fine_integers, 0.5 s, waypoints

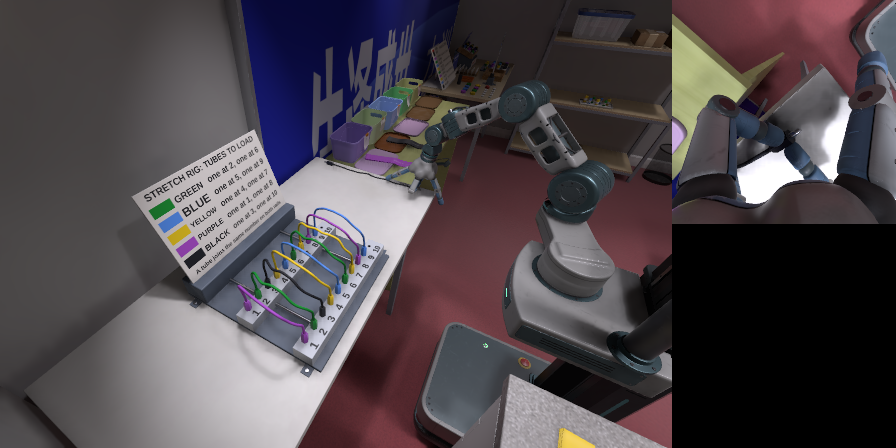R 554 -328 792, 16 0 -99, 1 100 0, 8, tips 0 -13 127, 115 0 145, 0 14 127, -117 0 144. Base. Camera 326 731 1515, 37 -66 -66, -87 -49 1
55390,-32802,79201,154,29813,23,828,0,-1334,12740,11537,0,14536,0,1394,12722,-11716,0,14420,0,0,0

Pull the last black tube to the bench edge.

55292,-32628,80601,9,29790,192,0,0,-933,12437,10622,0,15188,0,732,12235,-10879,0,15026,20,5,-8
